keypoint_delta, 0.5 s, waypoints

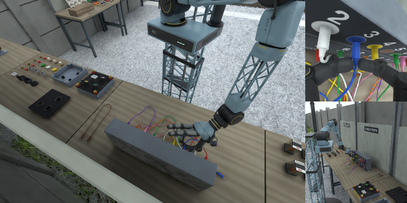R 139 704 262, -75 58 -33, -67 -66 34, 5, tips 0 -16 158, 30 124 157, 0 12 160, -30 124 157. Camera 855, -2 78 62, 100 3 0

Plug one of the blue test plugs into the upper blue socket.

R500500500496497503502503499t500518489i500493506m500472481r500492507
